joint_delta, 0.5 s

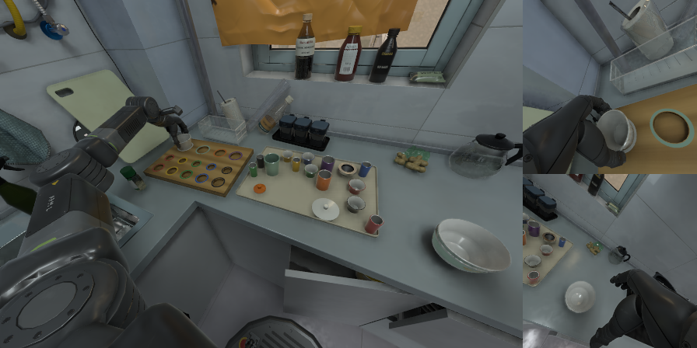R joints 113 63 -67 121 83 -98 56, 444 -255 1054, 0 0 -100, 100 0 0, 96, tips 15 -12 123, 21 106 124, 4 106 125, -13 107 122, -28 104 102. L joints 84 76 -67 51 79 -56 5, 514 729 864, 1 1 -100, -86 -50 -1, 73, tips 15 -2 124, 24 -90 125, 6 -91 125, -10 -42 56, -22 -42 51. Torso joints 188. Base. Head 32 37. Camera 144 47 1273, 58 42 -70, 52 -85 -8

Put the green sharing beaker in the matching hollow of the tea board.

L500500500500500500500521t500510500i500490500m500490500r500501506l501502506 B500500500
